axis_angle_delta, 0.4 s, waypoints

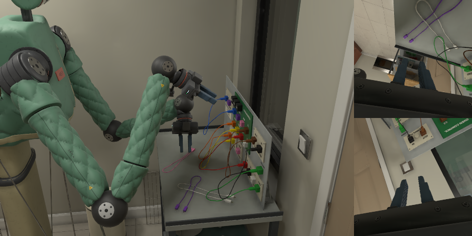R 739 -293 500, 82 -3 -57, 17 97 19, 24. L 656 -142 200, -5 -62 -78, 100 2 -8, 24. Base. Camera 501 -1434 983, 8 90 -44, 99 -10 -2

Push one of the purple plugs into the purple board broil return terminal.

right position: -0.1 -0.8 0.8; rotation: -0.04 -0.87 -0.50 0.6
left position: -1.1 -12.2 -8.5; rotation: 0.14 -0.20 -0.97 25.9
base: 0.0 0.0 0.0
